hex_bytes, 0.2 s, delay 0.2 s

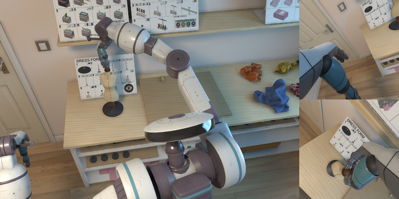R -250 948 1174, 20 89 -41, -39 46 80, 19, tips 21 38 153, 34 77 154, 9 78 154. L -582 1044 634, 0 100 0, 38 0 -92, 119, tips 22 14 152, 30 -130 154, 6 -130 154. Base. Camera 2150, 1 73 68, 100 -1 0

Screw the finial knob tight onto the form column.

7EF7F780680DA40C52F7A800800800800800800800800800800800800800800800000800800800800800800800800800800800800
